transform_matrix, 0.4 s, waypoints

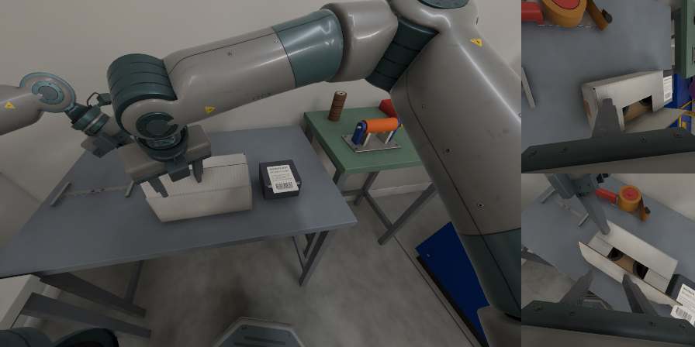R 410 229 177, 31 27 -91, 65 -76 0, 69. L 506 348 129, 15 -48 -86, 24 -83 51, 0. Base. Camera 135 12 501, 71 8 -70, 11 -99 0
right matrix: 0.691 0.653 0.309 0.410 0.594 -0.757 0.272 0.229 0.411 -0.004 -0.911 0.177; gripper: 0.069
left matrix: 0.961 0.235 0.145 0.506 0.276 -0.830 -0.484 0.348 0.007 0.505 -0.863 0.129; gripper: 0.000
base: 0.000 0.000 0.000

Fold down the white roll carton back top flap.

right matrix: 0.531 0.652 0.541 0.465 0.453 -0.758 0.469 0.242 0.716 -0.004 -0.698 0.171
left matrix: 0.962 0.238 0.134 0.505 0.274 -0.834 -0.480 0.348 -0.002 0.498 -0.867 0.122
